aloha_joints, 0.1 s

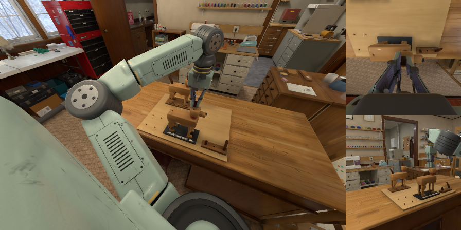R joints -82 109 69 105 66 104 140, 622 187 251, 1 1 -100, 19 -98 -1, 11. Torso joints 619. Base. Head 34 45. Camera 222 45 581, 59 39 -70, 56 -83 0
[-1.430, 1.896, 1.205, 1.837, 1.160, 1.817, 2.436, 0.09, 0.619, 0.000, 0.000, 0.000, 0.589, 0.783]

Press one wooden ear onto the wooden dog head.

[-1.433, 1.897, 1.200, 1.840, 1.158, 1.818, 2.434, 0.18, 0.618, 0.000, 0.000, 0.000, 0.589, 0.783]
